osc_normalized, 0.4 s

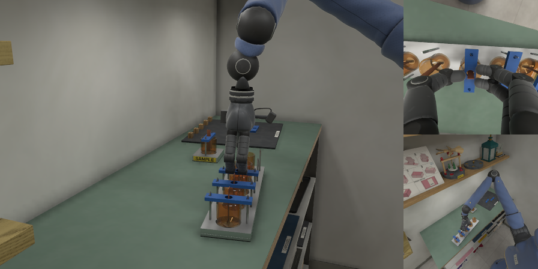R 555 -454 78, 3 2 -100, 66 75 3, 17, tips 0 -22 159, 15 18 160, -15 18 160. Base. Camera 1081 323 415, -46 -85 -25, -88 47 0

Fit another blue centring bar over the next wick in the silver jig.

[0.000, 0.000, 0.000, 0.000, 0.000, 0.000, 0.74, 0.000, -0.039, 0.015, 0.000, 0.033, 0.009, 0.000, 0.043, 0.016, 0.000, 0.000, 0.000]
